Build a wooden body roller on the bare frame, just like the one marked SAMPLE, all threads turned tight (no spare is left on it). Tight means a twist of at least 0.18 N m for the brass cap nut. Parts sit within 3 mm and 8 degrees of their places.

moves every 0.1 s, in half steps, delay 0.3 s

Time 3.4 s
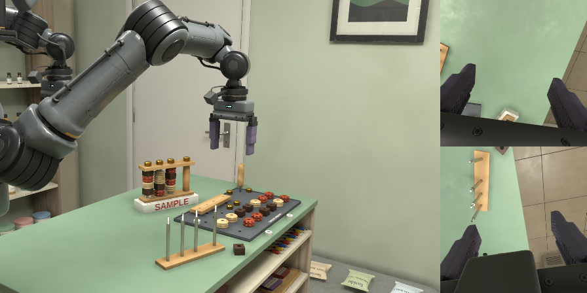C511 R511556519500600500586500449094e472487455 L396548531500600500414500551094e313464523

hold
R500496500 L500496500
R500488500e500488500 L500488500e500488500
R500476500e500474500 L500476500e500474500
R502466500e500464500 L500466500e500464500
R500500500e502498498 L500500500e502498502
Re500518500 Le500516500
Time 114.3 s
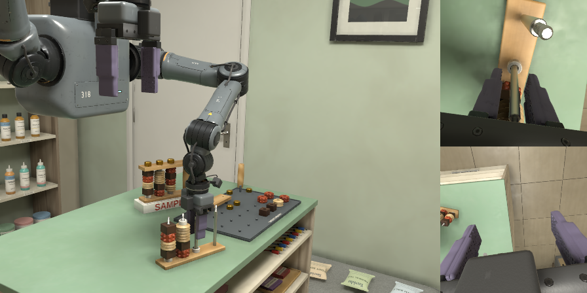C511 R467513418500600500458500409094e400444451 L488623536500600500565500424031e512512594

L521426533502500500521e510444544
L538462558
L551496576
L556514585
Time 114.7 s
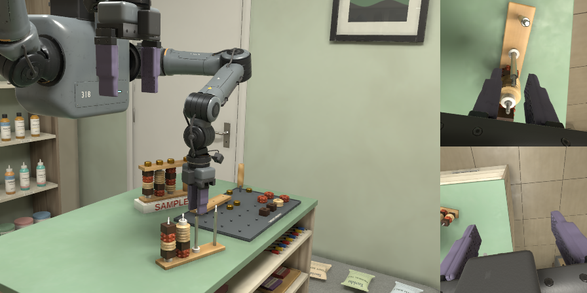C511 R467513418500600500458500409094e400444451 L489602537500600499565499424031e514501599

L558518585
L558520585e498502585
L556520585e494498584
L556518585e488502579
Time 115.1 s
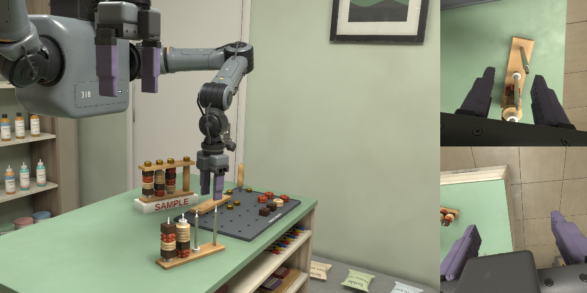C511 R467513418500600500458500409094e400444451 L500599553500600500565500424052e516497617

L556520585e486502581
L556518585
L558518583
L556520585e475526571
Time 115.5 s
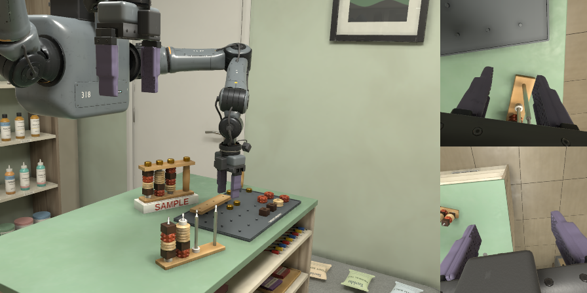C511 R467513418500600500458500409094e400444451 L511602570500600500565500424052e515497636

L556518585e474522569
L556518585
L556518583
Re500500500 L556520583e477518543
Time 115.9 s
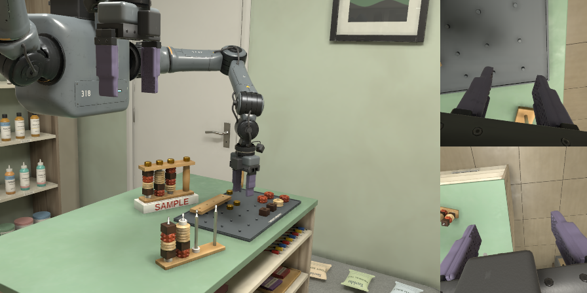C511 R467513418500600500458500409094e399443451 L525607591500600500565500424052e511500652

L556518585
L556518585
L558518585
L556518583
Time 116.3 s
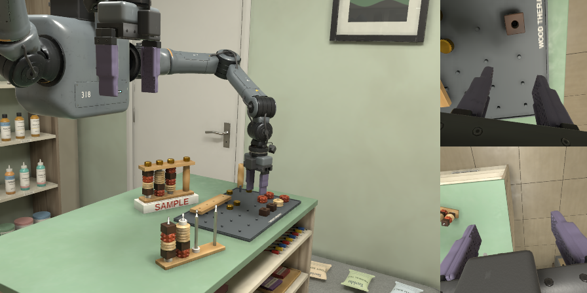C511 R467513418500600500458500409094e400444451 L538611610500600500565500424052e505503663

L556520583
L553524581
L548528572
L535532552
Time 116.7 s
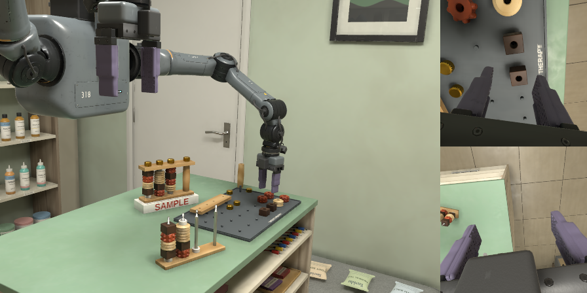C511 R467513418500600500458500409094e400444451 L551615629500600500565500424052e502506668

L522532530
L508520511
hold
hold
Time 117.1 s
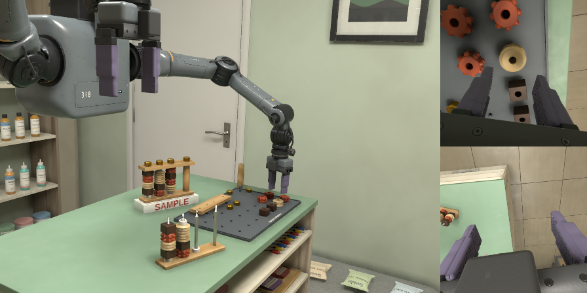C511 R467513418500600500458500409094e400444451 L561622644500600500565500424052e504510665

hold
L500520500
L500540500
L498546500
